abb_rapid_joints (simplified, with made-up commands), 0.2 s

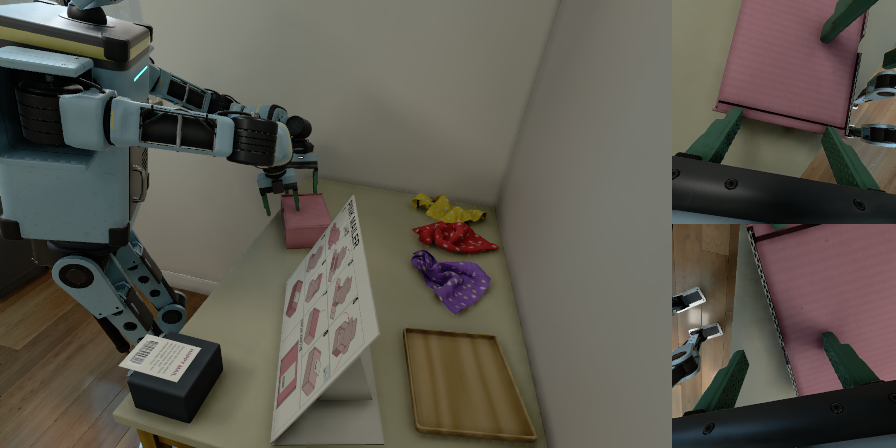R joints 93 5 -109 86 73 -69 1, 440 26 76, 17 -1 -99, 98 -8 17, 79. L joints 64 31 -61 77 82 -75 -58, 516 135 83, -3 -47 -88, -100 4 1, 84. Torso joints 505. Base. Camera 305 -1015 652, 25 82 -51, 97 -25 7
T_ROB_R: MoveAbsJ [92.6,5.2,-109.1,86.0,72.7,-69.4,1.3], v10, fine, tool0;
T_ROB_R: g_MoveTo 78.6;
T_ROB_L: MoveAbsJ [64.2,31.0,-61.0,76.9,82.2,-74.6,-57.8], v10, fine, tool0;
T_ROB_L: g_MoveTo 84.0;
Set_torso [504.5];
Set_base [0.0,0.0,0.0];

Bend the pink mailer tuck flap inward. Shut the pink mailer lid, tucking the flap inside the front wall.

T_ROB_R: MoveAbsJ [92.3,5.1,-109.0,85.2,73.1,-69.3,0.6], v30, fine, tool0;
T_ROB_L: MoveAbsJ [64.2,30.5,-61.5,75.8,81.8,-74.9,-57.8], v50, fine, tool0;
T_ROB_L: g_MoveTo 84.3;
Set_torso [503.5];
Set_base [0.0,0.1,0.0];
